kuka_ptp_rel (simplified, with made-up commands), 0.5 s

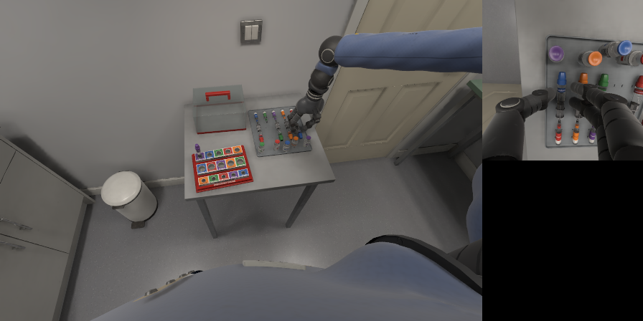R joints 83 51 -107 94 -65 -2 43, 752 -375 896, -1 8 -100, 1 100 8, 25, tips 0 -24 177, 15 23 178, -15 23 178. Torso joints 871. Base. Head -8 57. Camera 126 -18 1673, 53 -7 -84, -14 -99 0

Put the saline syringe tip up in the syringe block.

PTP_REL {A1 -1.00, A2 -0.35, A3 -0.06, A4 -0.84, A5 0.83, A6 -0.36, A7 -0.52}
GRIP(17.5)
SET_thumb({thumb_x 0.0, thumb_y 3.5, thumb_z -1.1})
SET_index({index_x 0.0, index_y -3.8, index_z -0.4})
SET_middle({middle_x 0.0, middle_y -2.0, middle_z -0.5})
